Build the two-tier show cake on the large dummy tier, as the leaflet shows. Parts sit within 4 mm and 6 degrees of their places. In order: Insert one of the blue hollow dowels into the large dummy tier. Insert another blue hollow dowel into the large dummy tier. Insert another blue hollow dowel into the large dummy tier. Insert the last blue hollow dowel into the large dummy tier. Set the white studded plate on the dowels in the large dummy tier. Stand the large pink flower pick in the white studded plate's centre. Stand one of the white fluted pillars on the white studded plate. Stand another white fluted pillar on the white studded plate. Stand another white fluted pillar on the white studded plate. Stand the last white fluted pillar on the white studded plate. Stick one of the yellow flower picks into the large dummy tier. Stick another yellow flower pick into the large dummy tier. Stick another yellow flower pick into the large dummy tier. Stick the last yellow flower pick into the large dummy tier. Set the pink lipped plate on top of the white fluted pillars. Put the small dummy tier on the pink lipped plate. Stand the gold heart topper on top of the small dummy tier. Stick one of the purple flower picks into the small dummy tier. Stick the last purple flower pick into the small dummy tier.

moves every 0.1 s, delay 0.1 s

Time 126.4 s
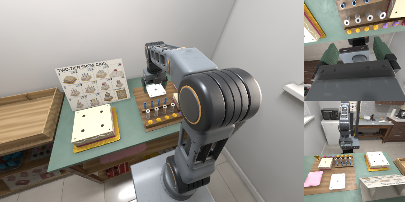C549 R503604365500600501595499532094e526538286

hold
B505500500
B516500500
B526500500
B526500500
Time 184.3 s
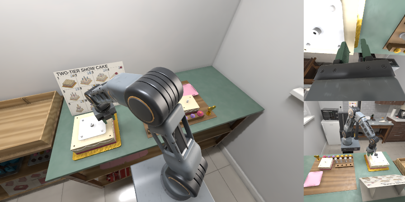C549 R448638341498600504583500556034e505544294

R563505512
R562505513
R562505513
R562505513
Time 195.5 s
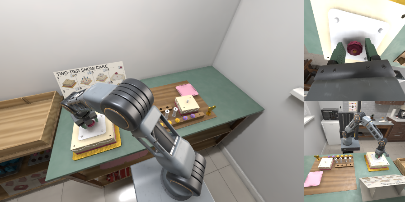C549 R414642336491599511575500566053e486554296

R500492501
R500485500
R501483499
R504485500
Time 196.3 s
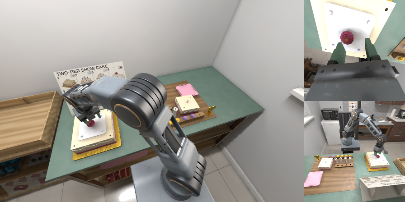C549 R426632338491599510576500565053e497547293

R550503509498502499500
R542504508
R531505507499501499500
R525504505
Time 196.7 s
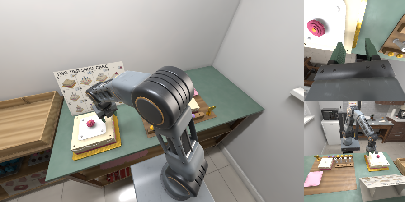C549 R445634341492599509577501564053e507543292

R523504505499501498500
R526504506
R538507509499501499500
R551509511499502499500
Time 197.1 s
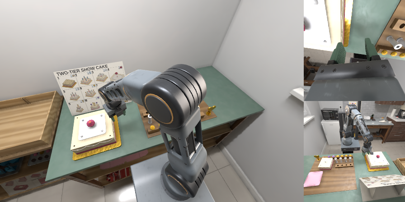C549 R458636344494600507578500563053e512541291

R558510512498502499500
R557510512498502498500
R551508512499502498500
R544507510499502498500
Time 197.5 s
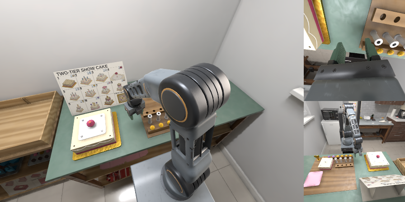C549 R482640349495600505580501560053e520539290

R535505508498502498500
R527503507498502498500
R519503506498503498500
R513505505498503498500
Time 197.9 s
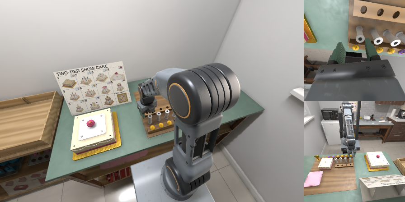C549 R495642352498600502582501557053e522539291

R507507504498502498500
R504508502
R501505500500501499500
hold
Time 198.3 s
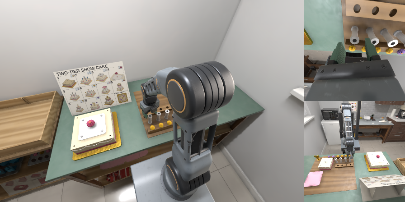C549 R497645353500600500583500555053e521540294

R500500500
hold
R500501500500500500489
R500507501
R500513501
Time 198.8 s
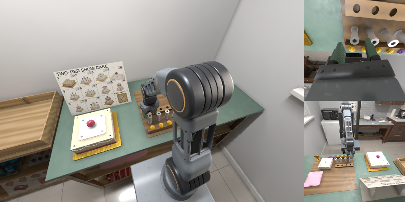C549 R497647354500600500583500555047e521540295

R500516501
R500515501500501500500
R500511500
R501507500
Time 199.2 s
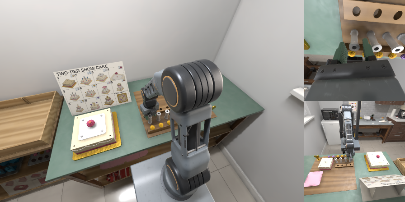C549 R497652354500600500584500554042e519542299

hold
R500501500
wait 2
R500500500500500500478
hold
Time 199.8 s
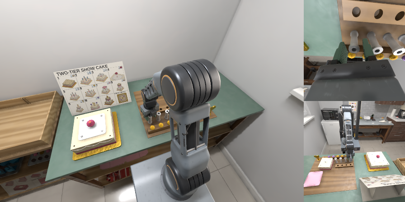C549 R497653354500600500584500555042e519542300

hold
hold
hold
hold
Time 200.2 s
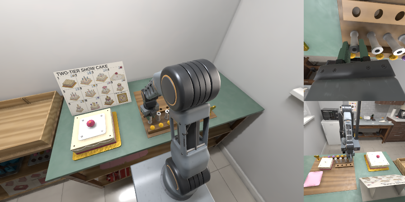C549 R497653354500600500584500555025e519542300

R500498500
R500493500500500500495
R500487500
R498484500
R496483500500499500500
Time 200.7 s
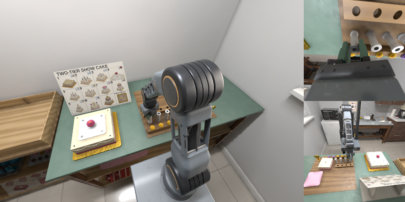C549 R497649354500600500584500554025e520541297

R490479502500498500500
R485475504500498500500
R484479504500498500500
R485484505500497500500
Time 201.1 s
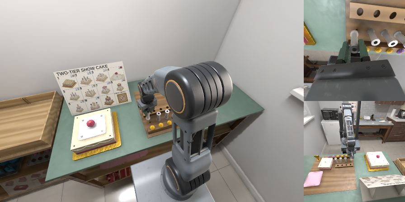C549 R492640355500600500582500557025e520540293

R483486505
R477486503499498501500
R463484500500497501500
R450482498500497500500
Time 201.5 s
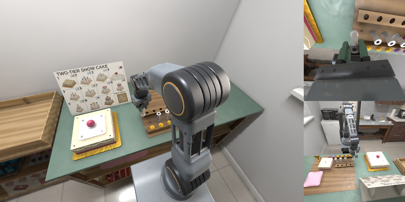C549 R482633356500600500580500560025e518540293

R443483494500497500500
R441486492
R442488490500499501500
R445490490
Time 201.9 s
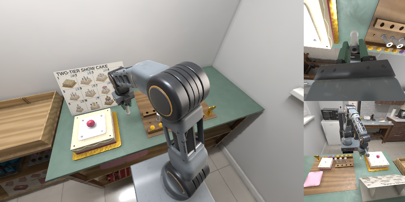C549 R458626353500600500578500562025e508543296

R453491491500499500500
R461493492
R471495494499499501500
R477497496
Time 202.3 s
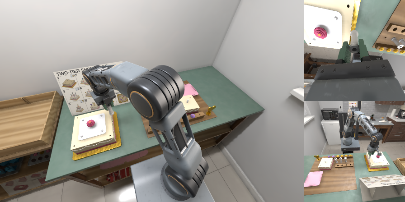C549 R438622349500600500577500563025e499547298

R477497496
R472497494
R460496492501499500500
R449496490
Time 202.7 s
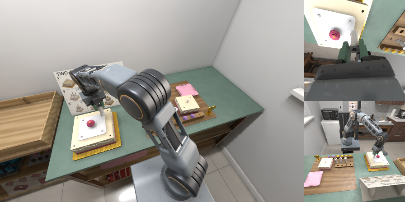C549 R426621347500600500577500564025e491552300

R448500490500499500500
R454505492
R464509495500499501500
R474511498500498501500
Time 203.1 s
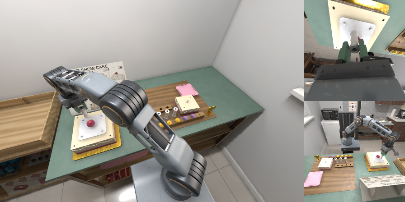C549 R405621343500600500576500565025e477564302

R485510500
R492508501
R497505501
hold
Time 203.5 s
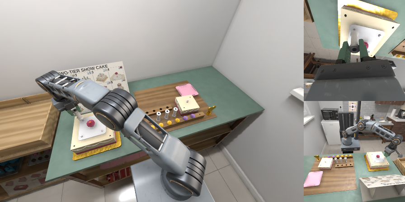C549 R399625343499600500575500566025e473569303

hold
R500499500
hold
R500500500
R500502500
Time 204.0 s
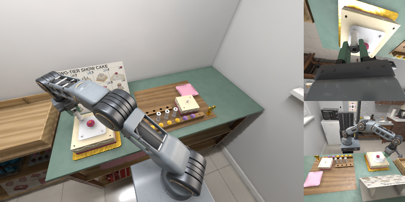C549 R399625343499600500575500566025e473569303

R500505500
R500506500501500499500
R501505500
R500505500
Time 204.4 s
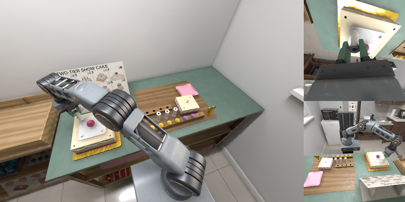C549 R399628343500600501575499566025e473570303

R500505501
R500506501
R501506500
R501505500
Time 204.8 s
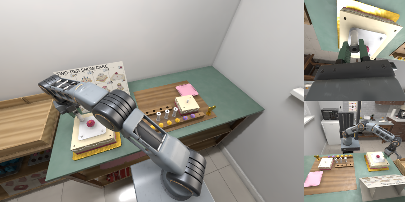C549 R399630343500600501575499566025e473570303

R500503500
hold
hold
R500500500500500500518
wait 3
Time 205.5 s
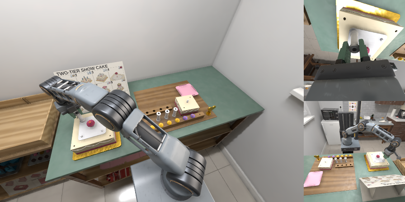C549 R399631343500600501575499566025e473570303

hold
hold
R500500500
hold
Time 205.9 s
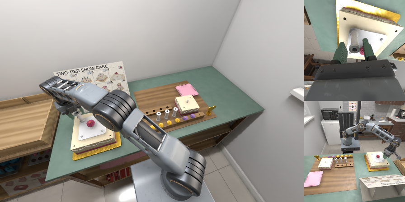C549 R399631343500600501575499566043e473570303

R500498500
R500491500
R500485500
R501484500
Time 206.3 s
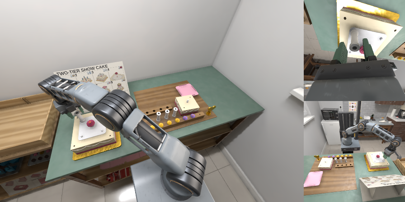C549 R399628343500600501575499566043e473570303

R501485498
R498486493500501500500
R494488488
R492495487
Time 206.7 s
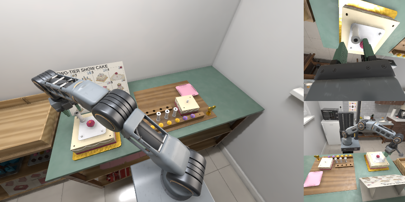C549 R398622340500600501576499565043e473569302

R497502489500501500500
R510507492
R528509496500502500500
R545510501
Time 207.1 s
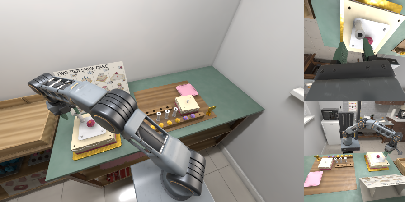C549 R402624337500600501577499564043e477563299

R556511506499502500500
R560510509
R561509511500501500500
R561509511500502499500
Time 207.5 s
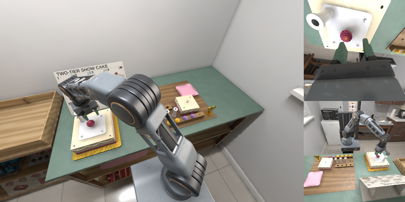C549 R428629340499600501578500562043e494549297

R561509512
R560509513
R560508513500501500500
R560508514500502500500
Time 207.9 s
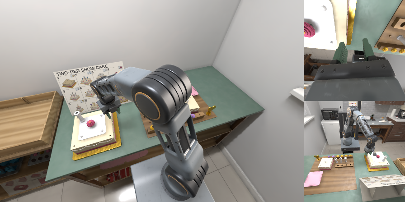C549 R458633346499600501580500560043e508543294

R560508514
R560509514500501499500
R560509514500501499500
R559509515500502499500
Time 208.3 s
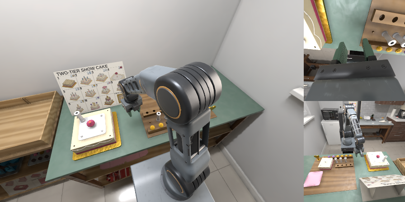C549 R481637352499600501581500559043e518540292

R557510514
R551510512500502499500
R543509510
R534509508500501499500
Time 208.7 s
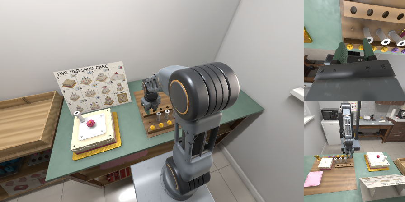C549 R505642357500600500582500557043e523540293

R525509506500502500500
R514508504500502500500
R506506501
R502503500500501499500
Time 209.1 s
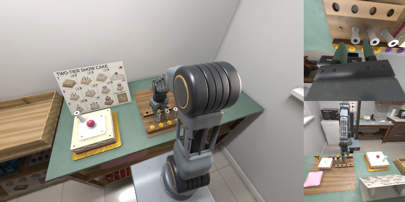C549 R510645358499600500583500555043e525540295

hold
R500500501
hold
hold
R500507500
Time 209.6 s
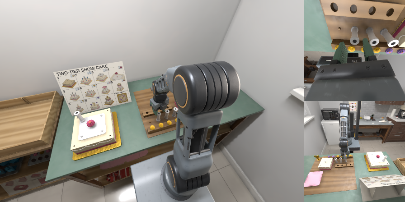C549 R510645358500600500584500554043e524540295

R501514501
R501517501
R500515500
R500511500
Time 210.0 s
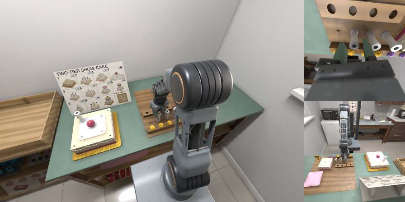C549 R510652358500600500584500554043e523542300

R500507500
hold
hold
hold
R500500500500499500478
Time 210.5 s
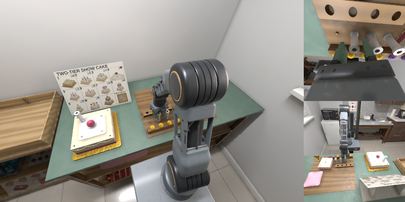C549 R510653358500600500584500554043e523542301

hold
hold
hold
hold
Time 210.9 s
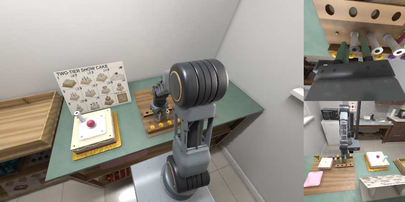C549 R510653358500600500583500555025e523542301

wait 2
R500500500500500500495
R500496500
R500490500
R500485500
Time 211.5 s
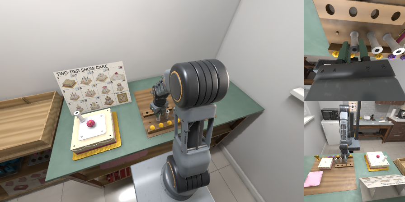C549 R510651358500600500583500555025e524542300

R499483499
R496484500
R492486501
R486489502
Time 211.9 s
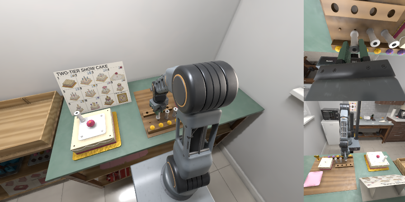C549 R509644358500600500583500555025e524540295

R478494501
R465495499
R450491498500500501500
R442486496
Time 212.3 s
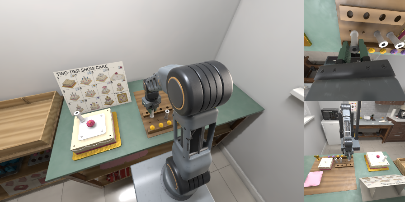C549 R490640358500600501583500555025e520541296

R439484495
R442485495
R449487496
R458488496
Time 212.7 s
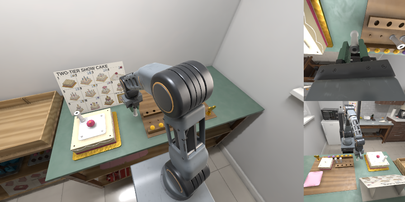C549 R469634356500600501583500555025e512542297

R467490497
R473493498
R478494498
R472492498
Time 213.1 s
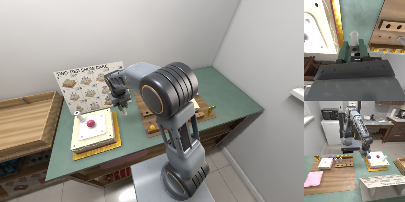C549 R456631355500600501583500555025e507544298

R459489497
R450489495
R450490495
R456492495
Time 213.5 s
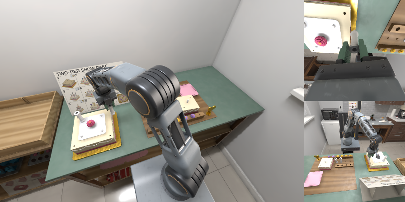C549 R434625353500600501583500555025e497549301

R464496496
R475500497
R485503498
R492503499
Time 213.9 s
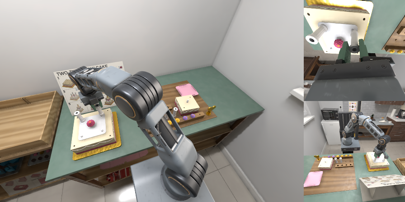C549 R424625351499600501584500555025e490554303

R497502500500499500500
R500500500
R501499500
hold
hold
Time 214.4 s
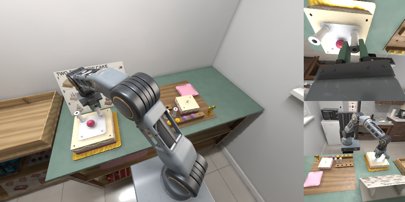C549 R424626351499600501583500556025e490554303

hold
R500502500
R500505501
R500506501501501500500
R500506500
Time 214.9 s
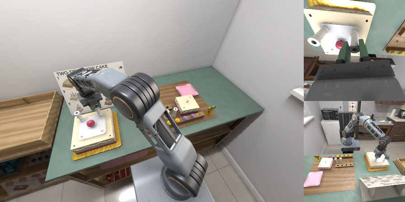C549 R424627352499600501583500555025e489555303

R500505500
R500506500
R501506500
R501505500
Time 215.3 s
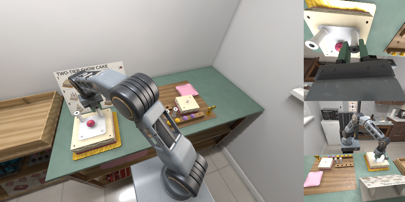C549 R424630352499600501584500555025e489555303

R500503500
hold
hold
R500500500500500499518
